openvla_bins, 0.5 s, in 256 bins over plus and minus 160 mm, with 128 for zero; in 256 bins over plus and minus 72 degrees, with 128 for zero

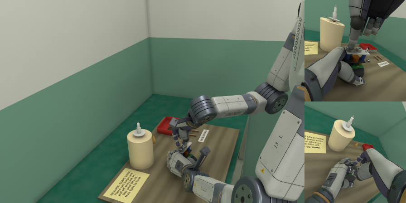R 107 166 985, 6 90 44, -50 -35 79, 3, tips 13 35 122, 16 63 125, 6 44 71, -10 41 61, -22 39 55. L 140 227 1046, 41 9 91, 84 36 -42, 86, tips 15 5 124, 21 -95 125, 5 -98 125, -13 -103 121, -28 -107 100. Base. Camera 696, -6 -90 -43

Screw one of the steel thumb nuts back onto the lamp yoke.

128 128 128 121 37 85 46 128 128 128 128 128 128 128 128 129 128 128 130 128 128 130 128 128 128 128 128 128 219 128 128 128 128 128 128 128 128 128 128 128 128 128 128 128 128 128 128
